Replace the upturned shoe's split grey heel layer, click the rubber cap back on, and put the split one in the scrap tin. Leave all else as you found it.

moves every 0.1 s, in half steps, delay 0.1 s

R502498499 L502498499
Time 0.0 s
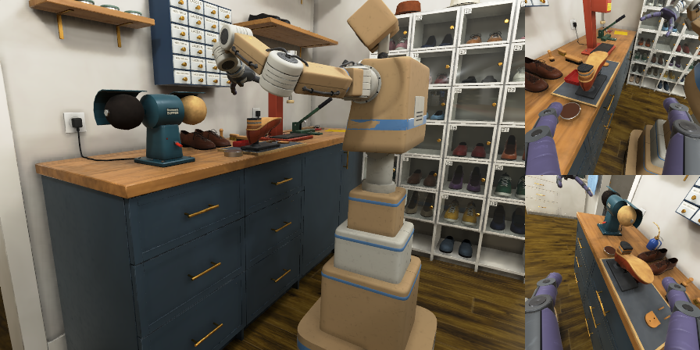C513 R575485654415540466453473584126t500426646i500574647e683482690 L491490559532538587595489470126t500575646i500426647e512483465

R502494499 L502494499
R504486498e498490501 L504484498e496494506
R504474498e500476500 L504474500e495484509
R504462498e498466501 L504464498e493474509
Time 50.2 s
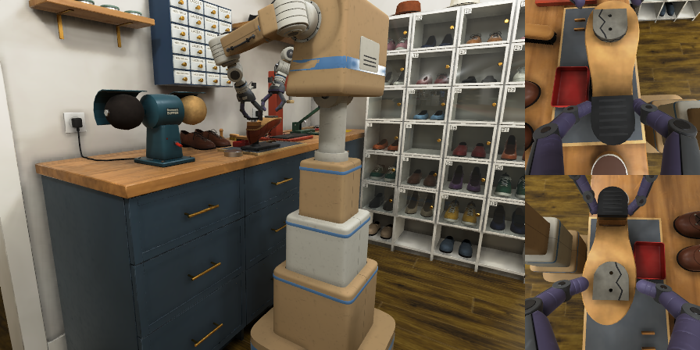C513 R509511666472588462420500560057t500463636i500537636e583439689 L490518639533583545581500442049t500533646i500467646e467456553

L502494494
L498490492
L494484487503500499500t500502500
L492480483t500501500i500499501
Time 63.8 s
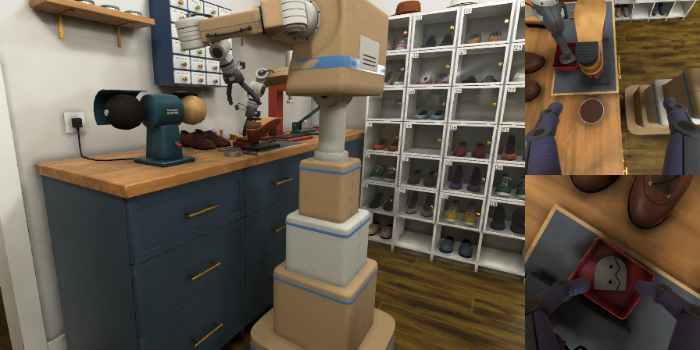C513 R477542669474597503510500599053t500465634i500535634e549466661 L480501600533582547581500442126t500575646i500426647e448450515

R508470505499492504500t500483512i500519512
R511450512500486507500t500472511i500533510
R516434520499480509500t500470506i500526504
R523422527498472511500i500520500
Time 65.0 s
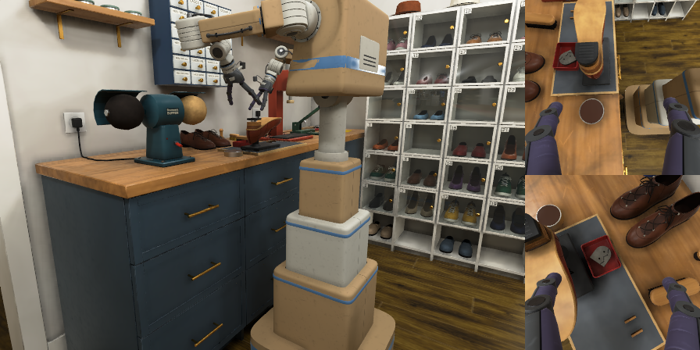C513 R492508685456587478455500589126t500425646i500574646e572451684 L480501600533582547581500442126t500575646i500426647e448450515

L502498497
hold
hold
hold
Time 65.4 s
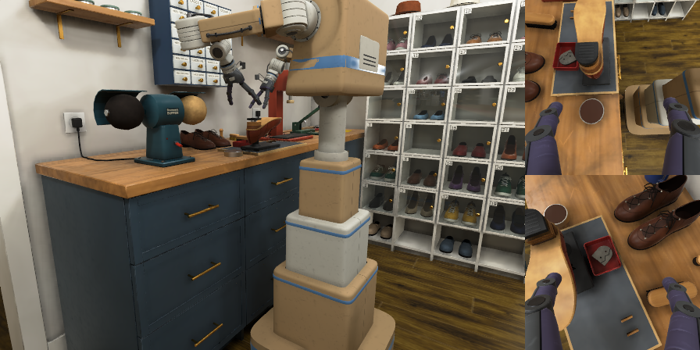C513 R493506686456586475451500587126t500425646i500574646e573449685 L481501600533582547581500442126t500575646i500426647e448450515

hold
hold
R501498496
hold
R502498497
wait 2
R514496493t500512500i500488500
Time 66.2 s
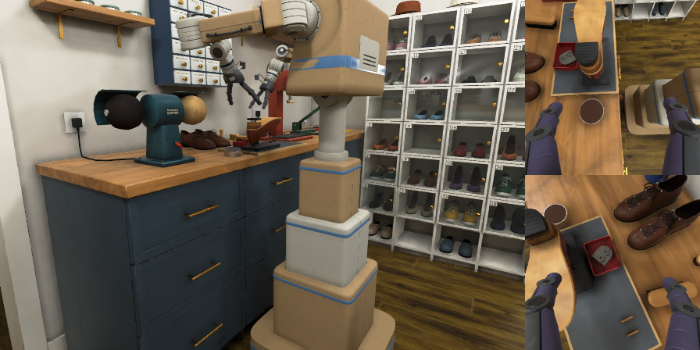C513 R493506686456587475451500587126t500425646i500574646e572449685 L480501600533582547581500442126t500575646i500426647e448450515

R530496486t500513500e529498514
R553496477500498500500t500511500i500489500e558498521
R575496470500496500500t500508500i500489500e575496525
R591496464500494500500t500506500i500489500e589500520
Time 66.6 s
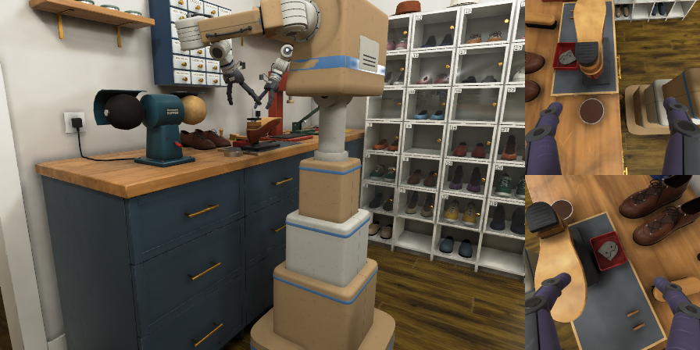C513 R500506683457587476451500587106t500438646i500561647e580449688 L480501600534582547581500442126t500575646i500426647e448450515

R600498460t500505500i500489500
R604504458497494501500t500505500i500489500
R602512457498494499500t500506500i500489496
R597520458498494499500t500508500i500489493
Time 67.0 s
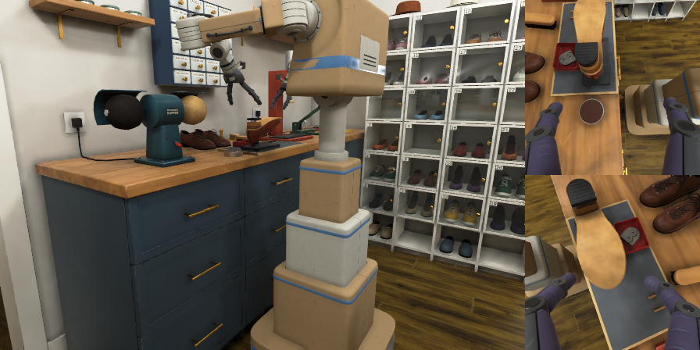C513 R522507675457587474448499585086t500445646i500548647e602450691 L481501600533582547581500442126t500575646i500426647e448450515

R596528460498494499500t500508500i500495496
R593536460498494499500t500508498i500495494
R590544461t500508494
R585552462500496500500t500508491
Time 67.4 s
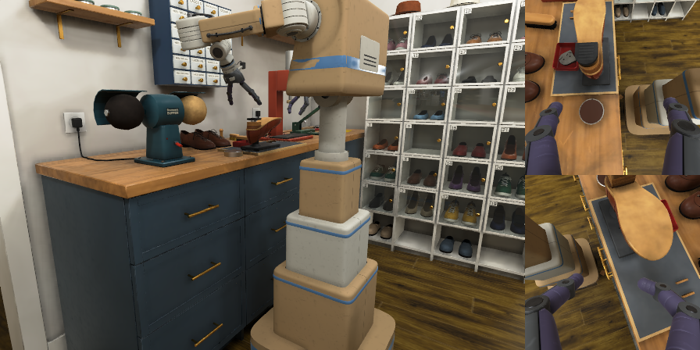C513 R542514667458587473445500583066t500455645i500538640e622450688 L481501600534582547581500442126t500575646i500426647e448450515

R583558464t500502500i500496498
R577562467498502499500t500504504i500490497
R573570469499508497500t500501499i500501500
R562578474501514496500t500503498i500498500
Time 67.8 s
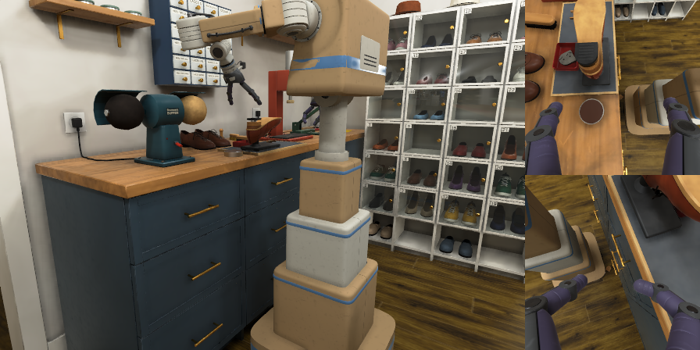C513 R559528660459587473445500584054t500461644i500532636e637445682 L481501600533582547581500442126t500575646i500426647e448450515

R555586478502520494500t500506496i500495499
R545594486503530492500t500500497i500503501
R533598493505536492500t500498497i500505501
R522600495505540492500
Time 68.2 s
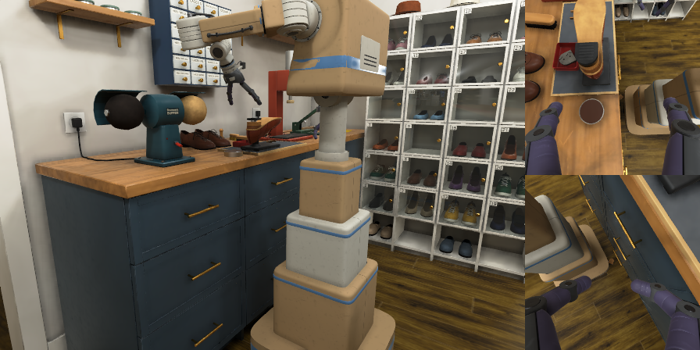C513 R570548656459589481461502592050t500465639i500532637e640447681 L481501600533582547581500442126t500575646i500426647e448450515

R514600497504542491500t500498499
R508600498503544488500e466580494
R500598500502544489500e461582491
R493594500501542491500
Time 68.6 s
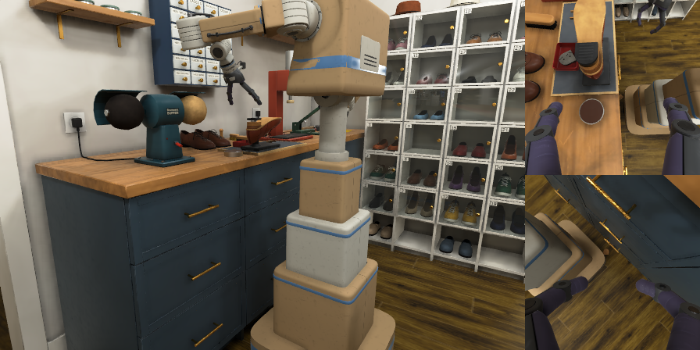C513 R573574657464593497495502600058t500462637i500537638e633467679 L481501600533582547581500442126t500575646i500426647e448450515

R491596499501544491500
R487594501501544491500
R484592502501542491500
R483584501501538491500e464574450
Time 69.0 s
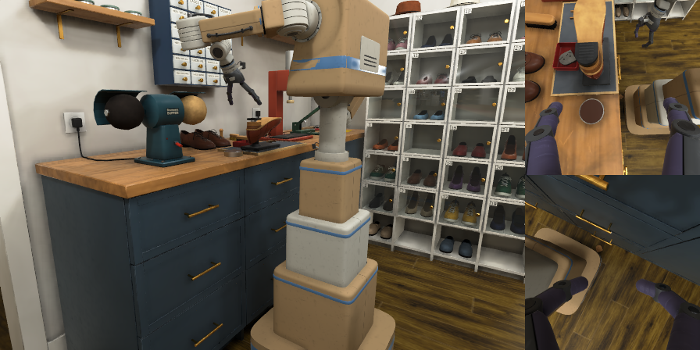C513 R571595658471595507528502596058t500462637i500537638e624485672 L481501600533582547581500442126t500575646i500426647e448450515

R486574500500534493500e472568444
R491556499499526494500e481552449
R496532499501516496500e490534465
R498514499501508498500
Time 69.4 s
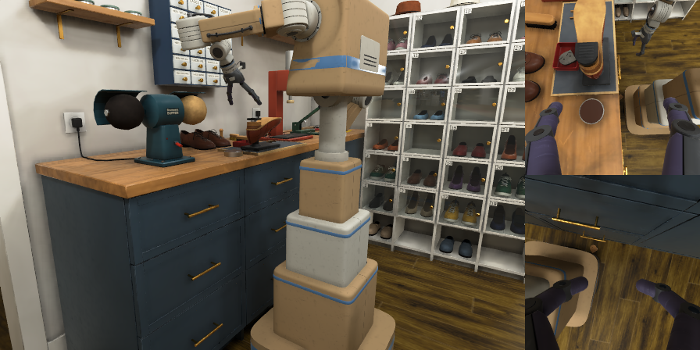C513 R568608659476596511545501589058t500462637i500537638e620495664 L481500600533582547581500442126t500575646i500426647e448450515

hold
R499498497500500500500 L501496498
hold
hold
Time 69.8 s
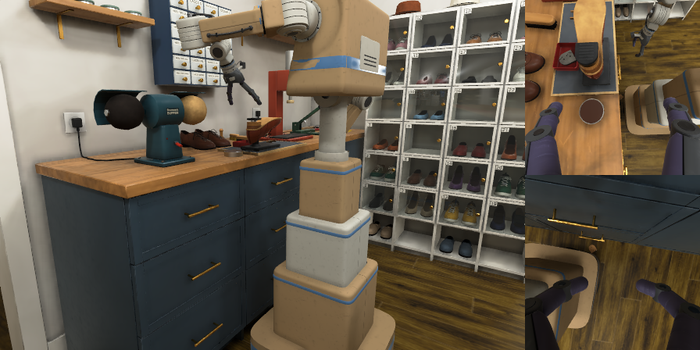C513 R568609658477597512547500588058t500462637i500537638e620497661 L481500600533582547581500442126t500575646i500426647e448450515

R501496498
hold
B496499500
B484497500
B468495500
B458493500
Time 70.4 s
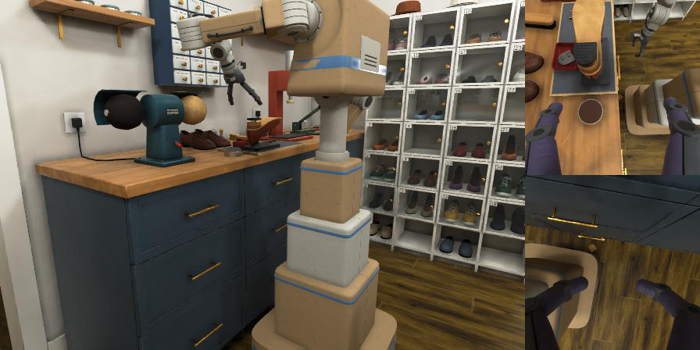C513 R572609657478597512547500588058t500462637i500537638e627497658 L484501599534582546581499442126t500575646i500426647e455450512

B457493500
B462494500
B477496500
B492498502
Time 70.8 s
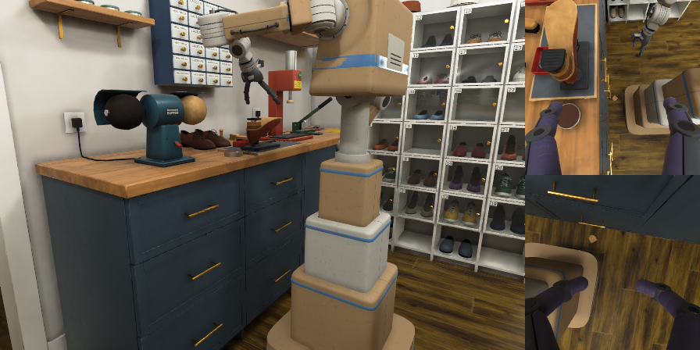C513 R588609649477596512547500588058t500462637i500537638e638497652 L501500590533582547581501442126t500575646i500426647e467450506

B500500511
B501500524
B500500537
B500500549
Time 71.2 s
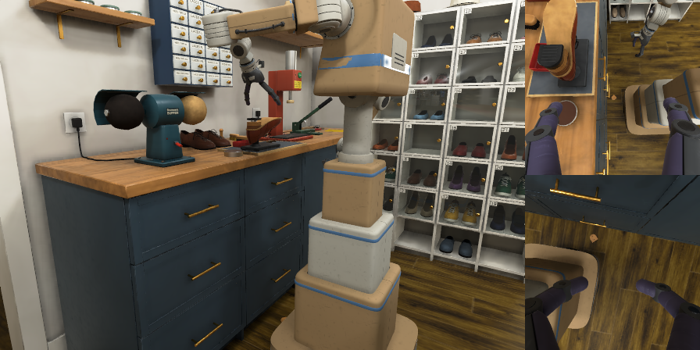C513 R584609649477597511544501590058t500462637i500537638e636497653 L498501588532582547583500445126t500575646i500426647e470450501

B500500559
B500500567
B500500571
B500500575
